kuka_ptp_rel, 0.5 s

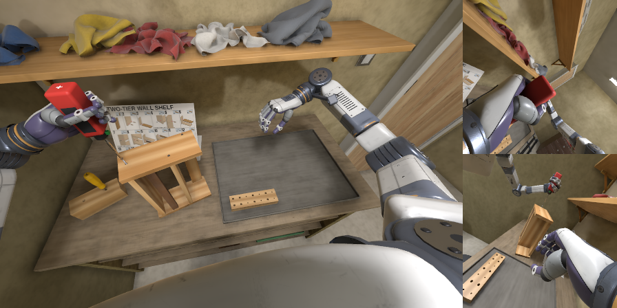R joints 51 50 -40 74 123 -94 -69, 521 -266 311, -20 39 -90, 2 92 39, 30, tips 15 24 124, 21 69 125, 4 69 126, -12 70 122, -28 72 109. L joints 20 48 -4 111 137 -55 31, 453 177 530, -41 -90 14, -91 40 -10, 0, tips 19 -41 118, 21 -54 120, 6 -43 118, -11 -42 111, -28 -61 110. Torso joints 872. Base. Head -14 52. Camera 123 -18 736, 60 -15 -79, -24 -97 0

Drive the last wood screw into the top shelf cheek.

R: PTP_REL {A1 0.38, A2 -0.49, A3 -0.22, A4 -0.68, A5 -0.26, A6 -0.18, A7 -0.03}
R: GRIP(30.9)
L: PTP_REL {A1 -1.43, A2 -1.51, A3 -0.48, A4 -1.19, A5 -0.63, A6 -0.85, A7 -2.32}
